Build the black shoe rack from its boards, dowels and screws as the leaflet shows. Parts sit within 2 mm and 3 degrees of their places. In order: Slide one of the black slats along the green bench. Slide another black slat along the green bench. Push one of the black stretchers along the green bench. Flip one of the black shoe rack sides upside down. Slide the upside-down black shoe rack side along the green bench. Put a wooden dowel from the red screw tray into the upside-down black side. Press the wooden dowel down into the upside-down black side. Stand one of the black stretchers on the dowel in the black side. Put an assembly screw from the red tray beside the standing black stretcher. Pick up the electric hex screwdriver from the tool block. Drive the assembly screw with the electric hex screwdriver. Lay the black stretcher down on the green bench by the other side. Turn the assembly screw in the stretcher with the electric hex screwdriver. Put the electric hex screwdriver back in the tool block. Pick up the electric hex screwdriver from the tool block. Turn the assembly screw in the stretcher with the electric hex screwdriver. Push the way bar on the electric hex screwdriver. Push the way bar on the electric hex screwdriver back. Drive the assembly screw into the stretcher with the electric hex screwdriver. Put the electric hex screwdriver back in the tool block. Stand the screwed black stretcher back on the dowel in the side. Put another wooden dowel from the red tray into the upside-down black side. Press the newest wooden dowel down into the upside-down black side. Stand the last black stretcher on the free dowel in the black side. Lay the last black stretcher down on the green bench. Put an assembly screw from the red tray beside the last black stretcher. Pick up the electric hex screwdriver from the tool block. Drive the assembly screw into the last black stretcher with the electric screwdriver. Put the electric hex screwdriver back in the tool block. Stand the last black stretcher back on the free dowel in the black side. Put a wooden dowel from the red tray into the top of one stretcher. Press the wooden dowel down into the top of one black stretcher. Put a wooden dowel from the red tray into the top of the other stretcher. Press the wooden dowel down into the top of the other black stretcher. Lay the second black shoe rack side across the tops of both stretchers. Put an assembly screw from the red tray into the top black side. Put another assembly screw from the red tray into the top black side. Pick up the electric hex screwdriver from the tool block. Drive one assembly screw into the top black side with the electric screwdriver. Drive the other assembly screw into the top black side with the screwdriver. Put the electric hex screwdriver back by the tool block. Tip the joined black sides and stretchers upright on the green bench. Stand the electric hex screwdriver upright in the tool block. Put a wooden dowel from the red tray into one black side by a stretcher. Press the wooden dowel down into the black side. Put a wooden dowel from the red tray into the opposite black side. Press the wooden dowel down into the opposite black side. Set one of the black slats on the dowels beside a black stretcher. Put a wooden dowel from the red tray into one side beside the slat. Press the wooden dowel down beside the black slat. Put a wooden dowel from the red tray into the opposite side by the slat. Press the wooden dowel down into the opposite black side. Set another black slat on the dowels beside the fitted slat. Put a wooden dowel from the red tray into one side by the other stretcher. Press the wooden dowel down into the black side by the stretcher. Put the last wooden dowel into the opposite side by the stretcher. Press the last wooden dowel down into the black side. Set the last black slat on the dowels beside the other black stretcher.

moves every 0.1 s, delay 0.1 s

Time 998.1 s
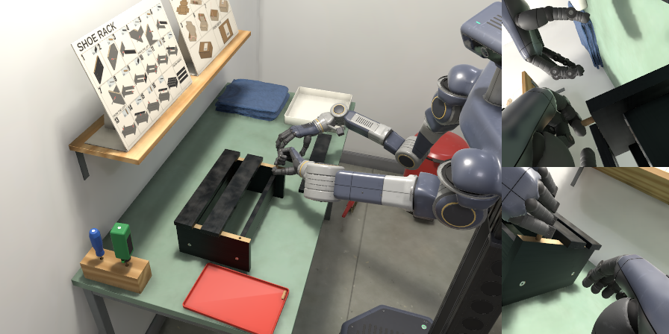C537 R541744584455586475415450484072t515503625i521591626m504591626r488591621l473591609e644724556 L522734551408530525475501403006t517469606i518438607m507457574r490459566l479461559e546670453

hold
hold
R503501502501502498500t500496500i500504500m500504500r500504500l500505498 L502502498
R506502504501503497500 L503490498i500499502
